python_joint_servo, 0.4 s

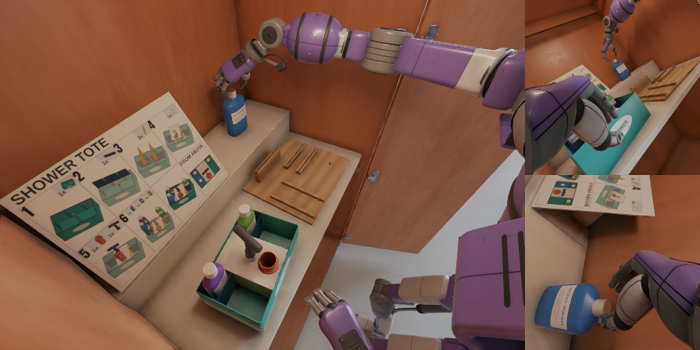R joints 101 29 -70 44 84 -48 -62, 754 -241 298, 49 -28 -82, 50 87 0, 46, tips 15 16 124, 21 77 126, 4 77 125, -12 78 122. L joints -44 37 11 136 -61 14 84, 249 180 126, 48 -34 -81, -66 47 -59, 22, tips 15 -28 124, 21 -66 125, 4 -65 125, -13 -66 122. Torso joints 483. Base. Camera 257 346 697, 39 -55 -74, -86 -51 -7
right.servo_j([1.771, 0.507, -1.230, 0.770, 1.466, -0.834, -1.085])
right.gripper.move(0.046)
right.move_thumb(0.015, 0.016, 0.124)
right.move_index(0.021, 0.077, 0.126)
right.move_middle(0.004, 0.077, 0.125)
right.move_ring(-0.012, 0.078, 0.122)
left.servo_j([-0.763, 0.650, 0.194, 2.373, -1.057, 0.250, 1.462])
left.gripper.move(0.022)
left.move_thumb(0.015, -0.028, 0.124)
left.move_index(0.021, -0.066, 0.125)
left.move_middle(0.004, -0.065, 0.125)
left.move_ring(-0.013, -0.066, 0.122)
torso.move(0.483)
base.move(0.000, 0.000, 0.000)

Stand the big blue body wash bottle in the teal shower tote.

right.servo_j([1.751, 0.417, -1.182, 0.562, 1.522, -0.809, -1.261])
right.gripper.move(0.037)
right.move_thumb(0.015, 0.021, 0.124)
right.move_index(0.021, 0.072, 0.126)
right.move_middle(0.004, 0.072, 0.125)
right.move_ring(-0.012, 0.073, 0.122)
